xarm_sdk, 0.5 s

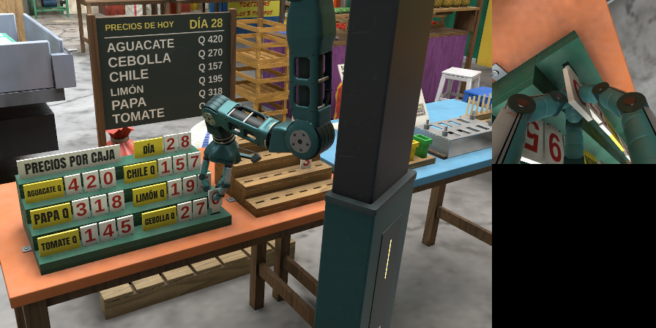R 322 -8 88, 5 26 -97, -11 96 25, 1, tips 0 -7 151, 12 7 152, -5 3 151. Base. Camera -473 965 709, 53 -75 -39, -81 -59 2
arm.set_servo_cartesian([322.1, -7.7, 87.5, 165.5, 4.2, -174.7])
arm.set_gripper_position(8)
arm.move_thumb(0.0, -7.0, 150.8)
arm.move_index(12.1, 7.0, 151.7)
arm.move_middle(-5.1, 3.0, 150.9)
base.move(0.0, 0.0, 0.0)

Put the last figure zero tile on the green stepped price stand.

arm.set_servo_cartesian([322.4, -7.0, 78.4, 165.1, 6.1, -176.0])
arm.set_gripper_position(16)
arm.move_thumb(0.0, 6.3, 142.9)
arm.move_index(-8.1, -4.5, 139.0)
arm.move_middle(12.0, -7.5, 137.8)
